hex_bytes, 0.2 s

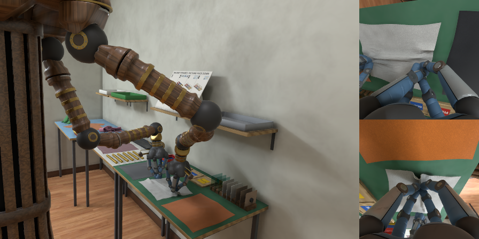R 5 595 1225, -11 98 17, -97 -14 19, 0, tips 0 -8 179, 15 3 177, 2 8 180, -10 2 178. L -95 594 1377, 11 98 -18, -97 15 19, 0, tips 0 13 179, -15 9 169, 12 3 177, -2 -8 180. Base. Camera 627, 1 17 98, 100 -5 0

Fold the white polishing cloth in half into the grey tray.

800800800800800800FFF8008008008008008008008008008008008008038077C57FF7FC7E3F048008657FD86D8307F785075A8067617CD7FD800800800
